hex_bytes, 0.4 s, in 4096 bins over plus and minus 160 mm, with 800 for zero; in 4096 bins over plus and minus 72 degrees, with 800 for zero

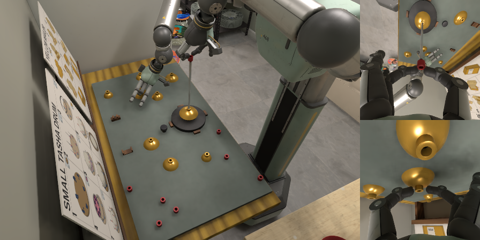R -190 760 886, -53 85 3, -11 -4 -99, 23, tips 0 -21 129, 23 103 129, 0 19 131, -23 102 129. L 35 468 723, -21 93 30, -81 1 -58, 10, tips 0 16 129, 23 -79 145, 0 -11 131, -23 -77 145. Base. Camera 1680, 0 74 67, 100 0 0

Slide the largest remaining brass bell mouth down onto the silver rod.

8027F87FB80780180EEDB8008228018008008008007BD7F5800800800928810AEE800800800FFF800800800800800800800800800800800800800800800
